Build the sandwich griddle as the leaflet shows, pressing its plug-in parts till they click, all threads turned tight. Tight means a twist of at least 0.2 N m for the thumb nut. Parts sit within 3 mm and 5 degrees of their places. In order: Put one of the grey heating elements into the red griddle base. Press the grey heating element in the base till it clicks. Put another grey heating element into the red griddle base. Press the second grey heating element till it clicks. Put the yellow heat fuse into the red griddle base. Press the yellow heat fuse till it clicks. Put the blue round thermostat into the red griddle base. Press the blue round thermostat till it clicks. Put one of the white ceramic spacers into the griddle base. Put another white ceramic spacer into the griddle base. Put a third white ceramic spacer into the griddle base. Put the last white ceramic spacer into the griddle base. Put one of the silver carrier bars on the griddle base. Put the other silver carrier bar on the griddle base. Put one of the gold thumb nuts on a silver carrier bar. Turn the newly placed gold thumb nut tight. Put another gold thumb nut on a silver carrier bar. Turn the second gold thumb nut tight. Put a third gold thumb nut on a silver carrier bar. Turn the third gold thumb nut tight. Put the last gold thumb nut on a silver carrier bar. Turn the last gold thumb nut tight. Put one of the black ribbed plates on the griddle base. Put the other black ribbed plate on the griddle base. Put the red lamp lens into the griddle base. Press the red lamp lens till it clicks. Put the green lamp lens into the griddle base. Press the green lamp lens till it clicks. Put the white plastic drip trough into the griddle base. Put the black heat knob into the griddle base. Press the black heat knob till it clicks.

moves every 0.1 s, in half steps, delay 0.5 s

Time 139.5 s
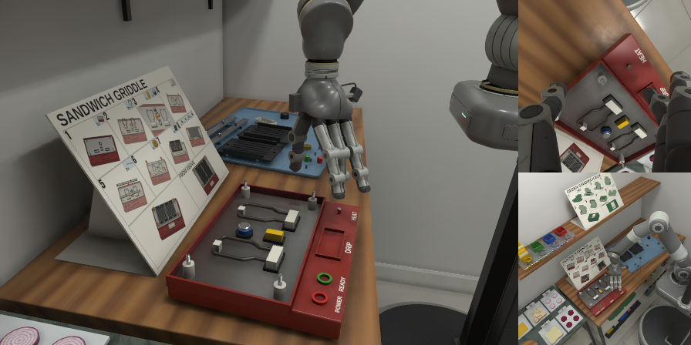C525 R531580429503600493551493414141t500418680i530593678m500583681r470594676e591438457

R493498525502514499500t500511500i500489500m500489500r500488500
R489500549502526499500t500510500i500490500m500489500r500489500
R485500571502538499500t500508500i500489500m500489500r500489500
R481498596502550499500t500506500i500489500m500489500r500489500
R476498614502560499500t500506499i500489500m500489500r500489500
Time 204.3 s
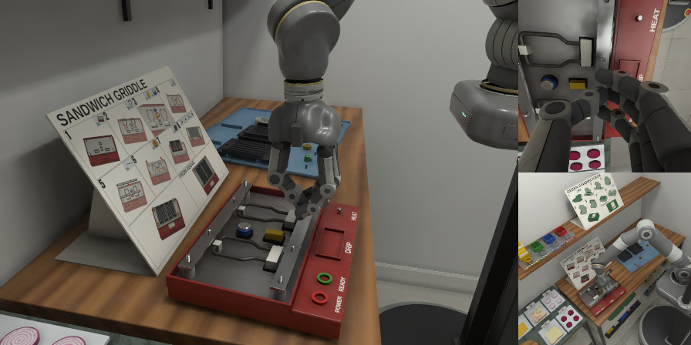C525 R522581400509600498596491473000t500494674i530495672m500511679r470497673e577450449

Rt500500499i500508503m500494498r500508503
Rt500496500i500508503m500496498r500508503
Rt500498500m500496499
R501500502500504500500
R502500507500514500500m500497499
R503500513501528502500
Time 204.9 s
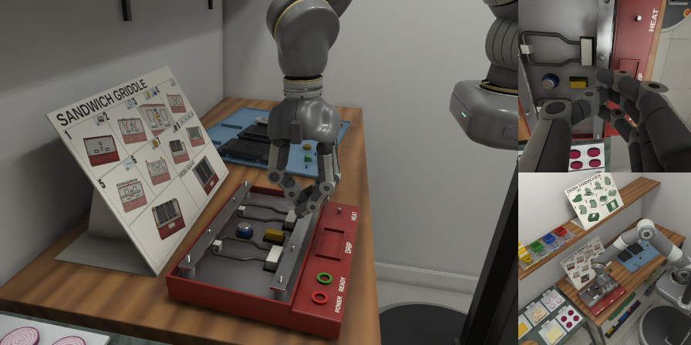C525 R522580400509600498596491473000t500493674i530500675m500511679r470501675e577450449

R507502520503548503500
R509506529506566502500
R511506538508582502500e527482482
R512506540507594504500e532480480
R514506541505598503500e531482485
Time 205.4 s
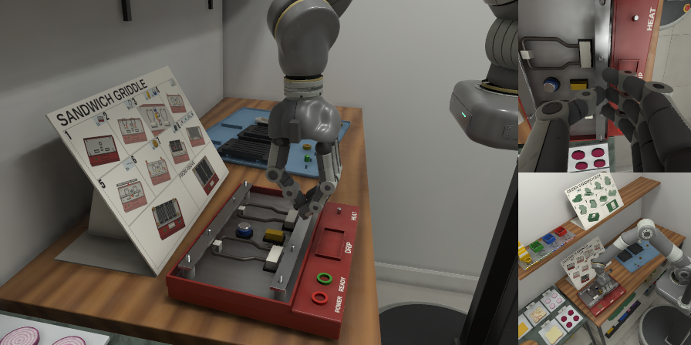C525 R523581401508600498592492463000t500490675i530505677m500510679r470506677e578449449

R513506543505596503500
R510506542505592503500m500497499
R509508536503582503500
R508514525501562502500
R504518516501538502500
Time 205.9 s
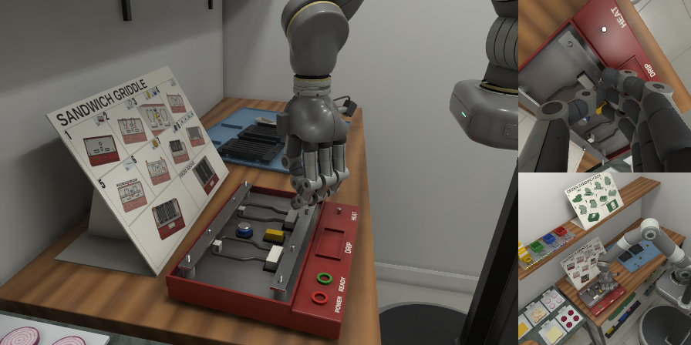C525 R526582411504600499538497408000t500490675i530505677m500510679r470506677e585444446

R502522509501516502500
R501522502
R500518500
R498512501
R498510501
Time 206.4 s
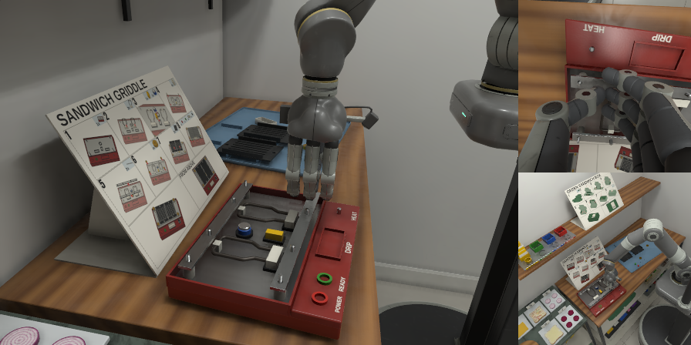C525 R528586419500600500473500404000t500490675i530505677m500510679r470506677e589443443

R499508502
hold
Rt500508497i500497499m500494499r500497499
Rt500516492i500492497m500490496r500492497
Rt500522488i500490495m500486494r500489495
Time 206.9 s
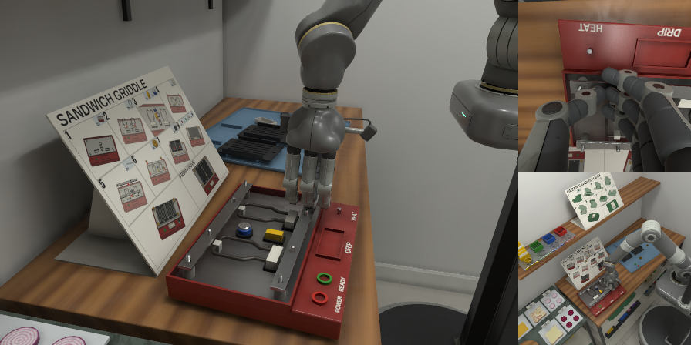C525 R527589420500600500471500404000t500489675i530505677m500509678r470506677e587445442

R499504502t500521489i500492496r500492496
R499498502t500519490i500496498
R500484500t500519491r500499500
R500466500m500483494
R500458500
R500468500t500509494i500504502m500486495r500504501
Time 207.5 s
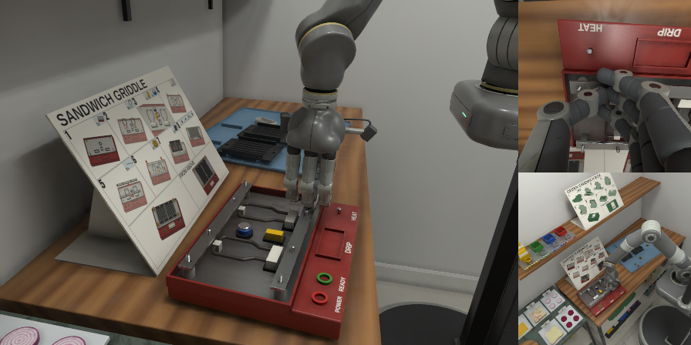C525 R527589420500600500471500404000t500494673i530496673m500510678r470497673e587445442

R500482500t500502498i500507504m500490497r500507503
R500492500t500500499i500508504m500492498r500507504
Rt500499499m500494498r500506503
Rt500498500i500505502m500496499r500504502
Ri500503501
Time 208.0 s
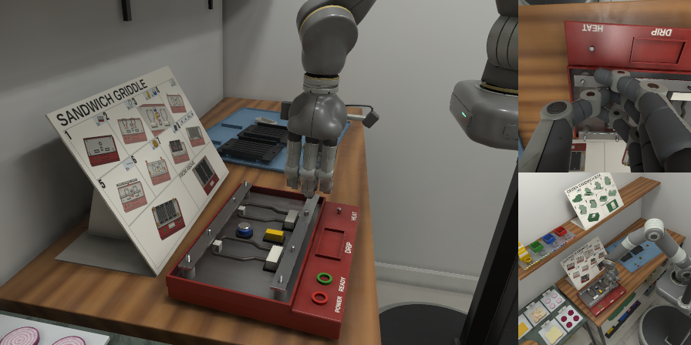C525 R527582420499600500472500404000t500496674i530495673m500512679r470497673e591441444

hold
Rr500501500
Rt500493503i500513505m500506502r500513504
Rt500472509i500540509m500525506r500541509
Rt500439508i500583500m500554506r500582500
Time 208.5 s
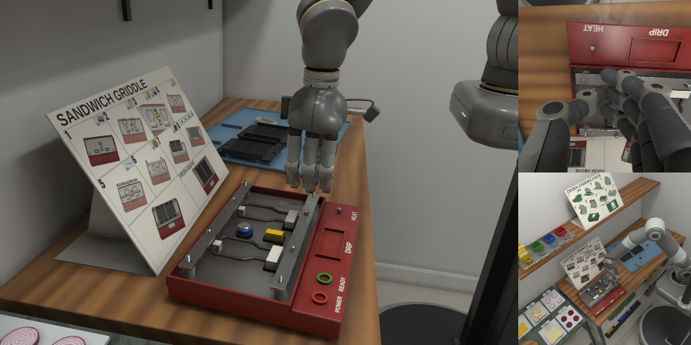C525 R527581420500600500472500404000t500490675i530505677m500510679r470505678e592441444

Rt500434501i500598479m500560501r500598479
Rm500555493r500570476
Rt500469492m500533492
Rt500482494i500516489r500514489
Rt500488495i500510492r500510492
R499500502t500496497m500499498
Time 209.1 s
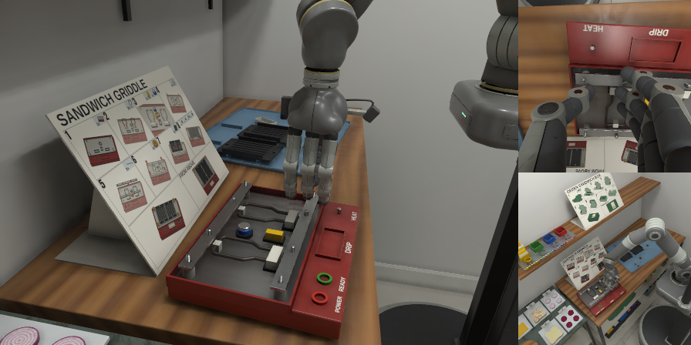C525 R527581420500600500472500404094t500441685i530583682m500558687r470584681e592441444

R503500511t500508498m500489499
R508498525500502500500t500510499m500489499
R514498549500504500500t500511499m500489499
R519498575500506500500t500509500m500489500
R528498598501508498500t500508500m500488500e519480536
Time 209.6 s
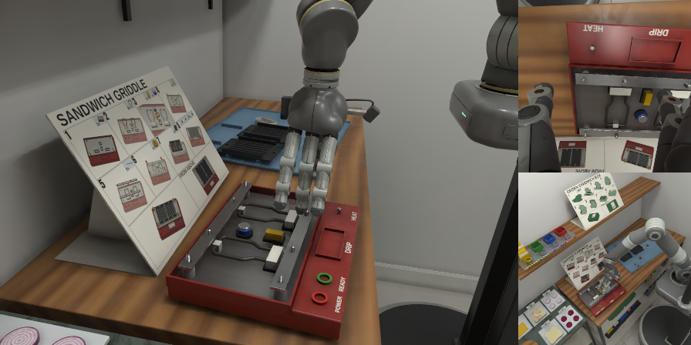C525 R527581420500600500472500404152t500410677i530623659m500590679r470623659e592441444

R532498614501508498500t500506500m500488500e522480541
R533498618500508500500t500506500m500488500e521480547
R532498620500508500500t500507500m500488500
R532500620500510500500t500508499m500488500
R532500620502510499500t500509499m500488500
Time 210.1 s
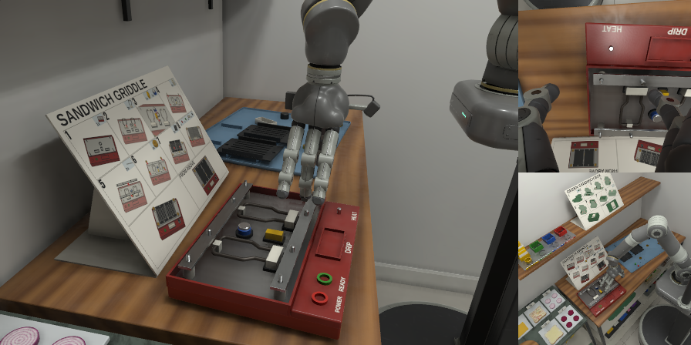C525 R532581436500600500468500405122t500425676i530624657m500570678r470625657e595437451

R532498620502508499500t500509500m500488500
R533498618500508500500t500509500m500488500
R533498618500508500500t500510500m500488500
R534498621502508499500t500510500m500488500
R532498620502510499500t500509500m500488500
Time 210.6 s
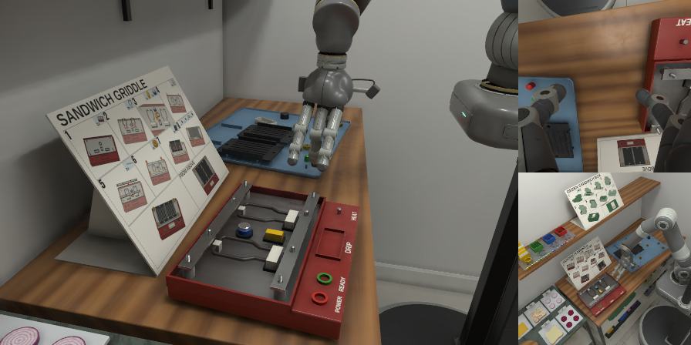C525 R540581466500600499460499408096t500434676i530624657m500553678r470625657e600432465

R532500620502510499500t500512500m500495500e497504534
R532500620502508501500t500512500m500495500e493508535
R533498618502508501500t500512500
R533498618501510498500t500512500
R532498620501510498500t500504500m500498500
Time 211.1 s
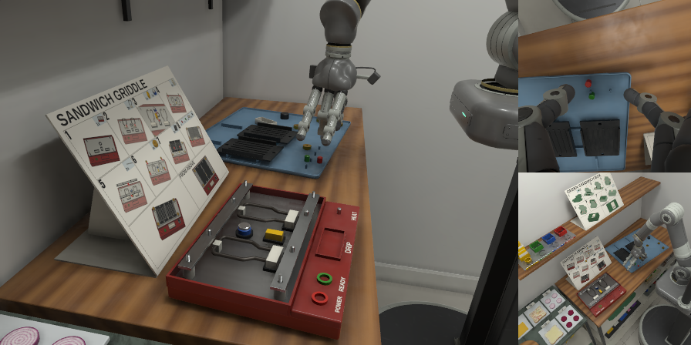C525 R549580499500600499454499411065t500447676i530624657m500535678r470625657e603431477

R530500620502508501500t500507498i500497503m500488496r500498502
R533500618502508501500t500505500i500501500m500501500r500499500
R533498618502510501500m500503501
R532498620502510501500t500502500i500501499m500501501
R531506616502508501500t500502500m500502500r500503497e485532558
